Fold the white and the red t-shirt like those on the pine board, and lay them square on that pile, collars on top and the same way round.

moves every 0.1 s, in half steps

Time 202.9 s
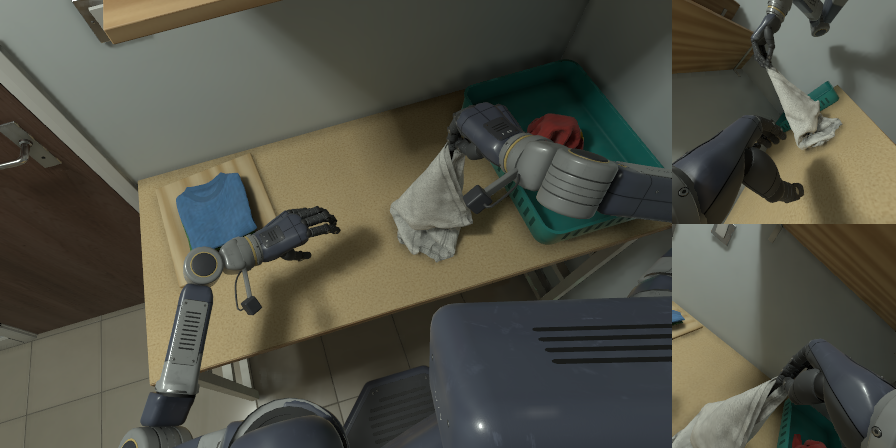C562 R539643360483591538462458583000t510554618i518549623m502561627r488551621l473552610e634632324 L476689340550582528429557460072t515497624i521410626m504409625r487409621l472408608e416674243

R518540508494500497500
R516538509494500497500
R516538509494500497500
R514538508494500497500e515522485 L501500497498498501500
R514538508494500497500e508516486 L504498498497496504500t500499500i500501500m500502500r500501500l500501500
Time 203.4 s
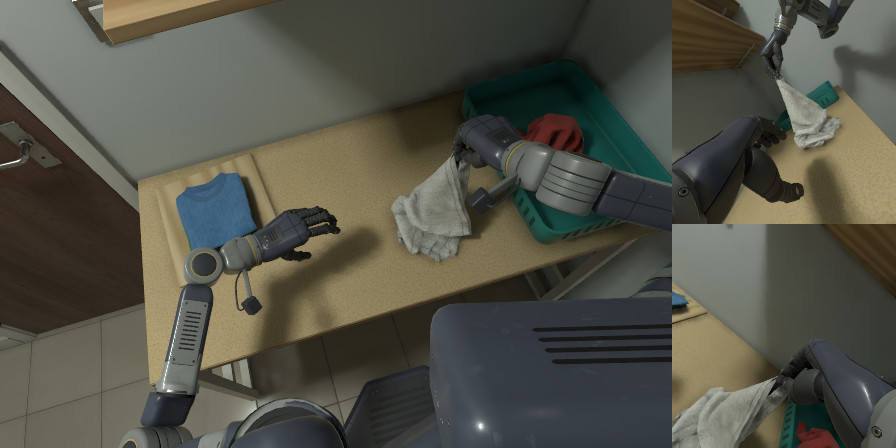C562 R544654362485593532461464585000t510554618i518549623m502561627r488551621l473552610e637640319 L476689340549582528429557459072t515497624i521410626m504409625r487409621l472408608e416674243

R513538511494500497500e505518488 L507496496495490507500t500495500m500501500
R510538515495500498500e503520489 L510498497490484510500t500497500i500502500m500503500r500503500l500502501
R510538518495500498500 L516500496487484514500t500495500i500501500m500501500r500502500e474454503
R507538521494500497500 L519498494487484514500t500490500i500505500m500504500r500503500l499500500e471444509
R506538524494500497500 L524498494489482513500t500499500i500499500m500501500
